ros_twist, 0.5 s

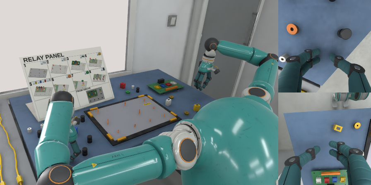R 416 -310 119, 0 1 -100, 0 100 1, 21, tips 0 -19 145, 12 18 147, -12 18 147. L 369 463 19, 1 0 -100, -87 -50 -1, 20, tips 0 19 145, 12 -18 146, -12 -18 146. Base. Camera -261 643 623, 70 -54 -46, -58 -81 8

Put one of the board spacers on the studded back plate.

right_twist: {linear: {x: 0.000, y: 0.000, z: 0.000}, angular: {x: 0.00, y: 0.00, z: 0.00}}
right_gripper: {position: 0.021}
right_thumb: {thumb_x: 0.000, thumb_y: 0.000, thumb_z: 0.000}
right_index: {index_x: 0.000, index_y: 0.000, index_z: 0.000}
right_middle: {middle_x: 0.000, middle_y: 0.000, middle_z: 0.000}
left_twist: {linear: {x: 0.066, y: 0.063, z: 0.087}, angular: {x: 0.00, y: 0.00, z: 0.00}}
left_gripper: {position: 0.020}
left_thumb: {thumb_x: 0.000, thumb_y: 0.000, thumb_z: 0.000}
left_index: {index_x: 0.000, index_y: 0.000, index_z: 0.000}
left_middle: {middle_x: 0.000, middle_y: 0.000, middle_z: 0.000}
cmd_vel: {linear: {x: 0.000, y: 0.000}, angular: {z: 0.000}}
